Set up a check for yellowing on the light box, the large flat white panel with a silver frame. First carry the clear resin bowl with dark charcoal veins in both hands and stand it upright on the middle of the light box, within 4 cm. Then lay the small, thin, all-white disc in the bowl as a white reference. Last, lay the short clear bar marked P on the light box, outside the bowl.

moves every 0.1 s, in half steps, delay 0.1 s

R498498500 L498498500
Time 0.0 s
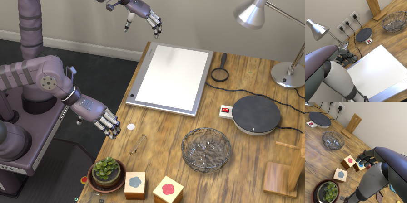C550 R444776459500600500596500472114t515476637i521609641m504609641r487610636l472611618e328744469 L477785588500600500404500528114t515524637i521391641m504391641r487390636l472389618e363745617

hold
Li501500500r500512501l500503502
Li502500500m501500500r501549491l498528508
Lm502500500r502571464l501567494
Li502500500r504561438l505576460
Lr503530450l507547439
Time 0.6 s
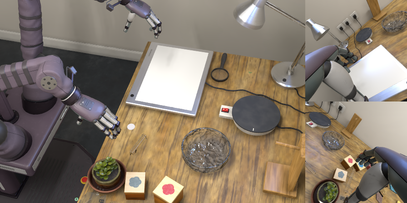C550 R444776459500600500596500472114t515476637i521609641m504609641r487610636l472611618e328744469 L477785588500600500404500528114t515525637i523391641m505391641r489453614l471440622e363745617

Lr502507475l504513453
Lr500501492l502498483
Lr500499494l501499495
Ll501499497
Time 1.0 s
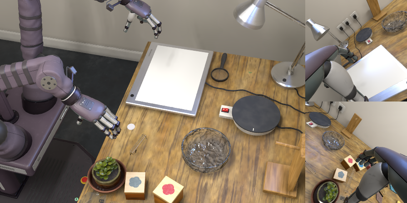C550 R444776459500600500596500472114t515476637i521609641m504609641r487610636l472611618e328744469 L477785588500600500404500528114t515525637i524391641m506391641r491469574l478469566e363745617

Ri501500500r500488501l500497502
Ri502500500m501500500r501451491l498472508
Rm502500500r502429464l501433494
Ri502500500m502500500r504439438l505424460
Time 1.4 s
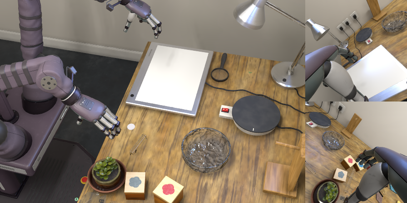C550 R444776459500600500596500472114t515476637i522609641m504609641r488592636l471604622e328744469 L477785588500600500404500528114t515525637i524391641m506391641r491468571l478468563e363745617

Rr503470450l507453439
Rr502493475l504487453
Rr500499492l502502483
Rt500501500i500499500m500499500r500501494l501501494 Lt500499500i500501500m500501500
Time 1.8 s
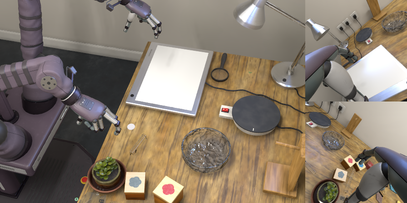C550 R444776459500600500596500472114t515475637i524609641m506609641r492531576l477531566e328744469 L477785588500600500404500528114t515525637i524391641m506391641r491468571l478468563e363745617

R502504502500498498500t500511502i500488500m500488500 L500500494500502498500t500489502i500512500m500512500
R512510502500496496500t500513502 L504506486498504498500t500487502
R532524505500490492500t500515502i500489500m500488500 L515516466496510496500t500485502i500511500m500512500
R554542508500484486500i500489500m500488500 L530526445494516494500i500512500m500512500
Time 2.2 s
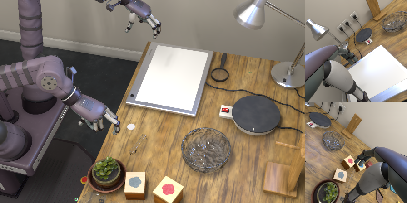C550 R444776459501600500596500473102t515483639i524599641m506600641r491532571l478531563e328744469 L477785588500600500404500528101t515517639i524401641m506400641r491468571l478468563e363745617

R580560510501476480500i500488500m500488500 L544538421492522492500i500512500m500512500
R598574513503472476500i500488500m500488500 L555548402490528490500i500512500m500512500
R612582513503468472500t500504498i500488500m500488500 L561552388488532488500t500496498i500512500m501512500
R618588515503466470500t500510499i500488500m500488500 L566556382488534486500t500490499i500512500m501512500
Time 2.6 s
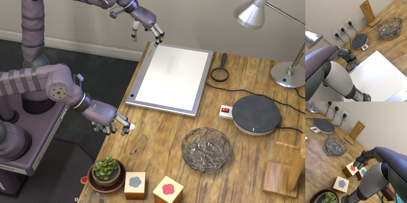C550 R455784461508600501598492483078t515493640i524586641m506586641r491532571l478531563e333745468 L483790577503600496408505538077t515507640i524414641m506414641r491468571l478468563e369745615

R620590516503464470500t500511500i500488500m500488500 L568556380488536486500t500489500i500512500m500512500
R620590516503464470500t500511500i500489500m500489500 L568558380488536486500t500489500i500512500m500512500
R620590514503464470500t500510500i500494500m500495500 L568558380486536486500t500490500i500505500m500505500
R622590514503466468500t500509500i500496500m500496500 L568558380486534486500t500491500i500505500m500505500
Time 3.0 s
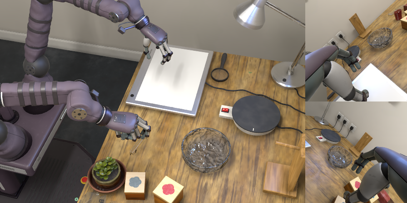C550 R477799464523597506597476504049t515506640i524569641m506569641r491532571l478531563e348748465 L495800556509599489418514556048t515494640i524431641m506431641r491468571l478468563e385748609

R622592514503466468500t500508500 L570558380486534486500t500492500
R624592514503466468500t500499500i500497500m500498500 L570558380486534486500t500496500i500501500m500501500
R620592512503466470500t500508499i499493498m500493498r500500497l500501498 L570560382486534486500t500495499i499505498m500505498r500500498l500500499
R616590511503468470500t500501500i500499500m500499500r500500499l500501500 L570560382486534486500t500496500i500501500m500501500r500500499
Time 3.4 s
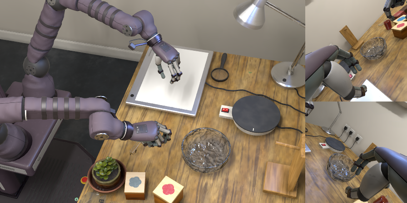C550 R494811466535593511591464519038t515514640i524567641m506567641r491532571l478531563e361755459 L505808540513597481429522567036t515486640i524434641m506434641r491468571l478468563e397752605

R602584509503472474500t500513498i499496498m500496498r500500498l500501499 L570558380486534486500t500492499i499504499m500504499r500500499
R586576507503480478500t499500500i500504501m500504501r500500502l500500501 L570558382486536486500t501484497i499507498m500506498r500499497l500500497
R562560504502486484500t500499500 L567560384486534486500t499500500i500498500m500498500r500500501l500500501
R540544503 L565562390486532486500t499505501i501496501m500496501
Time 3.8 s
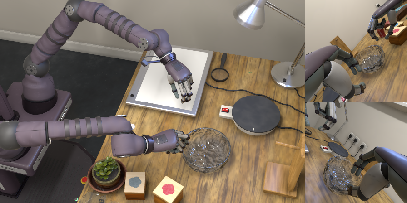C550 R513826469545587519581451533029t515520639i523564640m506565640r492532569l478532562e378775446 L517818518515595472447532579018t516473638i523441639m506440639r491467568l478468561e418767597

R522526503 L557560404488526488500t499509502
L546556421490520492500
R502504500 L534546445494514494500
L519536465
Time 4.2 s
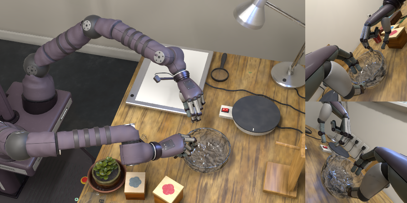C550 R517831469547586521578449535035t515517639i523566641m506567641r491532571l478532562e381780445 L526827504516592465460539583031t515481640i524435640m506435640r492468570l478468563e428779590

L509524480
L502512490
hold
hold
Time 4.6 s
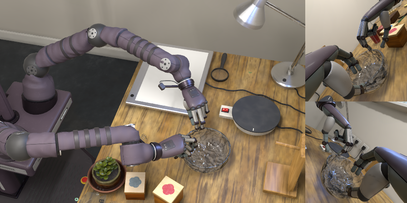C550 R517831469547586521578448535035t515517639i523566641m506567641r491532571l478532562e381780445 L529831500516592463463540584032t515482640i524435640m506435640r492468570l478468563e432785586

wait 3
L496498502
R496496502 L496496502
hold
L496496502
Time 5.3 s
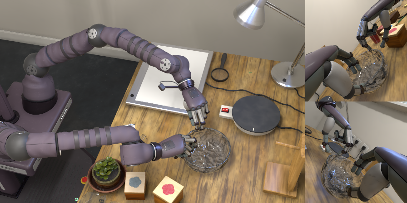C550 R517831469547586521578448535035t515517639i523566641m506567641r491532571l478532562e381780445 L529832499516591463463540584032t515482640i524435640m506435640r492468570l478468563e432785586

hold
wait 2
R498502502 L498506502
R498510502 L496514502
R498522502 L496532502
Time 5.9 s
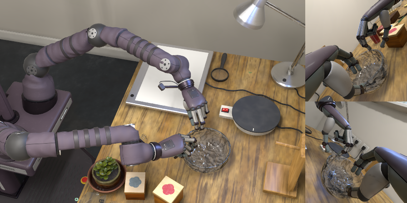C550 R516831469547586521578448535035t515517639i523566641m506567641r491532571l478532562e381780445 L528832500516591463463540584032t515482640i524435640m506435640r492468570l478468563e432785587

R496534502 L496546502
R496546502 L496558502
R496552502 L494562504
R496554504 L496552504
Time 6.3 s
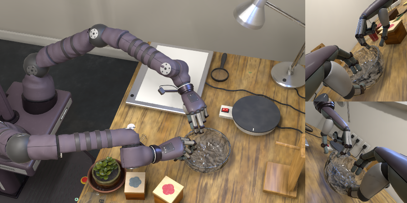C550 R516836469547586521578448535035t515517639i523566641m506567641r491532571l478532562e381781444 L528839500516591463463540584032t515482640i524435640m506435640r492468570l478468563e433787588

R496550502 L494540502
R496540502
R496530502
hold
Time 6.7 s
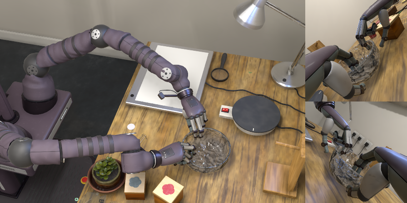C550 R516845469547586521578448535035t515517639i523566641m506567641r491532571l478532562e382785441 L527845500516591463463540584032t515482640i524435640m506435640r492468570l478468563e434789589

L498500502
hold
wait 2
Rt500505500i500495500m500495500 Lt500494500i500504500m500504500
hold
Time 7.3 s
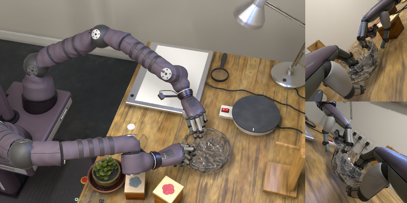C550 R516845469547586521578448535035t515517639i523566641m506567641r491532571l478532562e382786441 L528846500516591463463540584032t515482640i524435640m506435640r492468570l478468563e434789589

Rt500505500i500495500m500495500 Lt500494500i500505500m500505500
Rt500504500i500495500m500495500 Lt500495500i500505500m500505500
Rt500504500i500495500m500495500 Lt500496500
Ri500495500m500495500 Lt500496500i500505500m500505500
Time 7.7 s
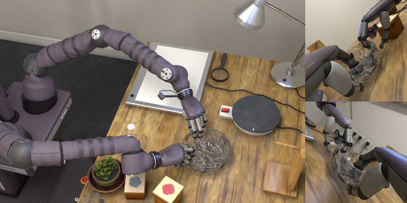C550 R516845469547586521578448535022t515523639i523559641m506560641r491532571l478532562e382786441 L528846500516591463463540584017t515474640i524441640m506441640r492468570l478468563e434789589

Rt500504500i500495500m500495500 Lt500496500i500505500m500505500
Rt500504500i500495500m500495500 Lt500495500i500505500m500505500
Ri500494500m500495500 Lt500495500i499500500m500499500
Rt499504500i500500499m500500499 Lt500495500i500499500
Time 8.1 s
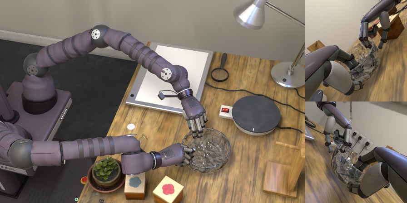C550 R516845469547586521578448535013t516527639i524555641m506555641r491532571l478532562e382786441 L528845500516591463463540584009t515470640i524446641m507445641r492468570l478468563e434789589

Rt499504500i500501499m500501499 Lt500495500i500498500
Rt500504500 Lt500495500
Rt500504500 Lt500495498i499504499m500504499r500500499l500500499
Rt500504500 Lt501485494i498509496m499509496r500499497l500500497
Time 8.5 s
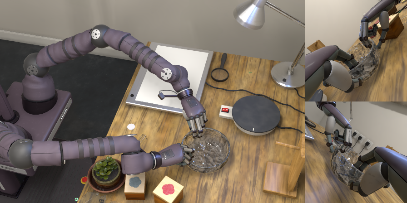C550 R516846469547586521578448535008t515532640i524555641m506555640r491532571l478532562e382786441 L528846500516592463463540584004t515464640i524445641m507444641r492468570l478468563e434789589

Rt501505498i499497499m500498499r500500499 Lt503475489i497514494m499514494r500500496
Rt502516495i498492497m500492497r500500496l500500498 Lt503473488i497514494m499514493r500500496l500500497
Rt503525490i497486494m500487494l500500497 L498496500r500500496l500500497
Rt503526489m499487493r500500496 Lr500499496
Rt503526489i498485494m499487493r500500496l500500497 Li498514494r500499497l500499497
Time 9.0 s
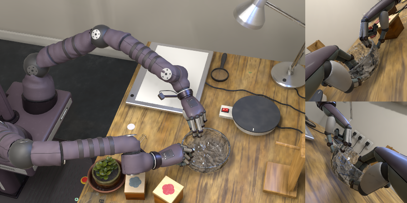C550 R516846469547586521578448535003t515535639i523553640m507553640r492532567l478532560e382786441 L528846500516592463463540584001t515462639i523446640m506445640r492467564l478468558e434789589

Rl500501497 Lr500499497l500499497
Rr500501497 Lr500499497
Rr500501497l500501497 Lr499499497l499499497
hold
Rr500501497l500501497 Lr500499498
Lr500498498l500499499
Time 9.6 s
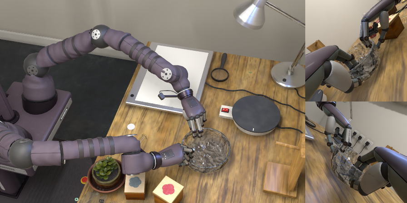C550 R516846469547586521578449535002t515536639i525553640m506553640r491533561l478533555e382786441 L528846500516592463463540584001t515462639i524447640m506445640r491465559l477466553e434789589

hold
R498492504i496486493r499502498l499501498 L498490502
R496484506 L496484504l500499499
R496470508 L496468508
R494456514 L494456512
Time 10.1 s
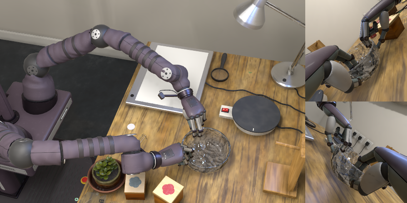C550 R516844469547586521579449535003t515536639i524553640m506553640r491536558l477535552e382785442 L528844500516592463463540584001t515462639i524446640m506445640r491463557l477465552e434788589

R491446524 L491446524
R489442540 L487444538
R482450561 L480452559
R476462583 L476462581
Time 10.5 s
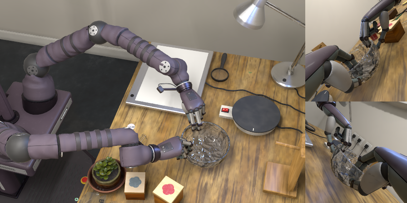C550 R514837474547586521579449535003t516536638i524553640m506553640r490536558l477535552e380779445 L526837505516592463463540584001t515462639i524446640m506445640r491463557l477465552e431784593

R469476607 L469476605
R464486625 L464486621
R460494635t502525490i497485493l500501500 L460494633
R460496639 L460498637t503475489m499514492
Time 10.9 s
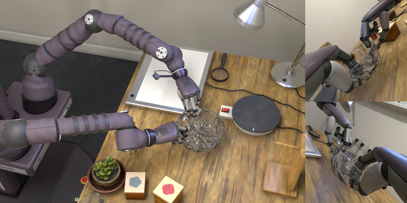C550 R511834489547586521579449535003t516536639i524553640m506553640r490536558l477535552e379772452 L522834519517592463463540584001t515462639i524446640m506445640r491463557l477465552e427779603

R458496639 L458498637
R458496639 L458498637
R458496639 L458498637
R458498639 L458498637
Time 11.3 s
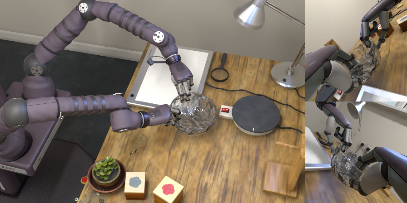C550 R505834510547586521579449535003t516536639i524553640m506553640r490536558l477536552e378763465 L517834540517591463463540584001t515462639i524446640m505445640r491463557l477465552e420775617

R460498639 L460498637
R460496639 L460498637
R460496639 L458498637
R458496639 L458498637
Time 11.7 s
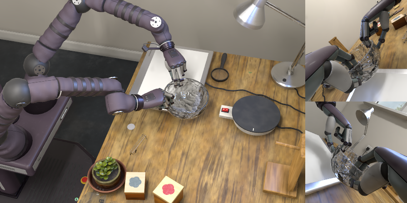C550 R499834531547586521579449534003t516536639i524553640m506553640r490536558l477536552e377756482 L511834562517591463463540584001t515462639i524446640m505445640r491463557l477465552e411772629

R458496639 L458496637
R458498639 L460496637e452500551
R460496639 L460496637
R460498637 L460498635
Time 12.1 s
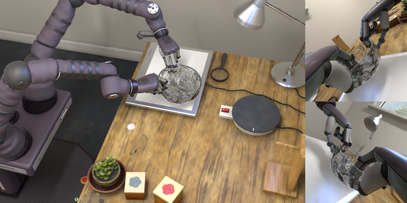C550 R493834552547586521579449534003t515536639i524553640m506553640r490536558l477536552e375753499 L505834583517591463463540584001t515462639i524446640m505445640r491463557l477465552e403770636

R462498631 L462500629
R464504619 L465504617
R471510597 L471512595
R476518573 L476518573
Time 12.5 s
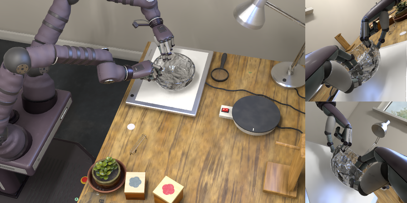C550 R488835572547586521579449535003t515536639i524553640m506553640r490536558l477536552e370754518 L499835602517592463463540584001t515462639i524446640m505445640r491463557l477465552e397771642

R485522550t501524491m499486493 L483524548t503476490i497515494m500515492
R489524532 L489526530
R493522518 L494522516
R494514510 L496516510
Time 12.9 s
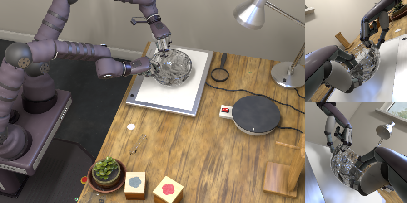C550 R485839580547586521579449535003t515535639i524553640m506552640r490536558l477536552e369756527 L497839611516591463463540584001t515463639i524447640m506446640r491463557l477465552e395773646

R496508504
hold
L496500500
hold
R498500500
hold
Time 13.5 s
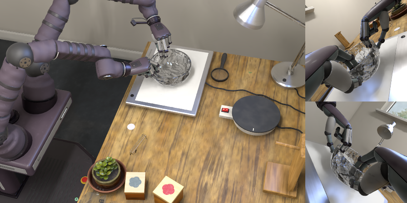C550 R485840581547586521578448535003t515535639i523553640m506552640r490536558l477536552e370757527 L497840611516591463463540584001t515463639i524447641m506446640r491463557l477465552e395773646

Rt502519493i497489495m499490494 Lt502481493i497511495m499511494
Rt501507498i499496498m500496498 Lt500494498i499504498m500504498
Rt500499500i500501500m500501500 Lt500501500i500499500m500499500
Rt500497500i501503500m500503500 Lt500503500i500497500m500497500
Rt500495500i500505500m500505500 Lt500505500i500495500m500495500
Rt500485500i501513500m500513500r500498505l500498504 Lt500515500i500489500m500488500r500502505l500502505
Rt500485500i500510500m500510500r501496508l501496507 Li500491500m500491500r501504508l501503507
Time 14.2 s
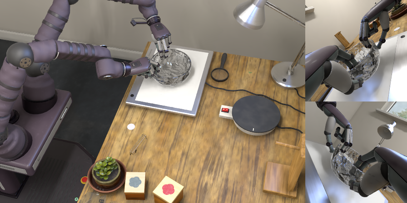C550 R485840581547586521578448535012t515531639i524557640m506557640r490536558l477536552e370757528 L497841611516591463463540584010t515467639i524443641m506441640r491463557l477465552e395774646

Rt500491500i500505500m500506500r501496508l501497508 Lt500509500i500496500m500497500r500503509l501503507
Rr500499507l500499506 Lr500501507l500501505
Rl500500504 Lm500503500r500501505l500501504
R496496498t500498500i500503500m500502500r500500503 L498496498t500505500i499496500m500497500
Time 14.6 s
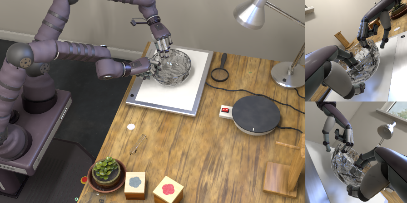C550 R485840581547586521578448535031t515519639i524565640m506565640r491532568l478532561e370757527 L497841611516591463463540584027t515479639i524436641m506436640r491467568l478468560e395774646

R496488498i500503500l500499501 L498488498
R496476498m500502500 L498474498
R498454498 L498450500i500499500
R498432496 L496428498
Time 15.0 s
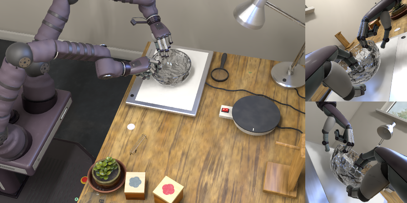C550 R485838581547586521578448535036t514517639i524567640m506567640r491532570l478531562e368756528 L497838611516591463463541584036t515484639i523432641m506433640r491468570l478469562e395773646

R494414488500502502500 L494410494
R489406474500504502500 L490402484
R480414447500510504500 L483414461504498502500
R472426421500514506500 L474434437508496504500
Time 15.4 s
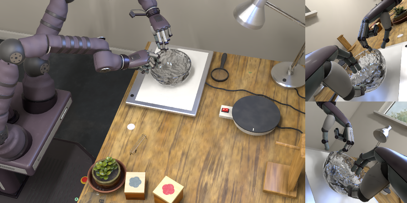C550 R484827579547586520579449534036t514517639i524567640m506567640r491532570l478531562e363754530 L496826610516591463463541584036t515484639i523432641m506433640r491468570l478469562e393769643

R463444393500520508500 L463464405510494508500
R458456375500524510500 L453488383514494510500
R454466363500526510500 L446506366514494512500
R454470359500526510500 L442514358516494512500
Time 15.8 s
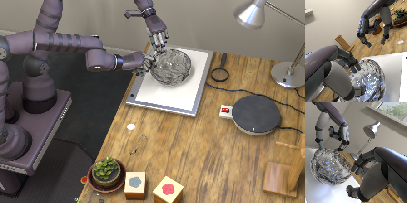C550 R478818560545588515585453524036t514517639i524568640m506567640r491532570l478531562e349749530 L490821594512594469459533585036t515484639i523432641m506433640r491468570l478469562e387758633

R454470357500526510500 L440518354516492510500
R452472357500526512500 L440518352518492511500
R452472357500528512500 L440520352518492511500
R452472357500528512500 L440520354518492511500
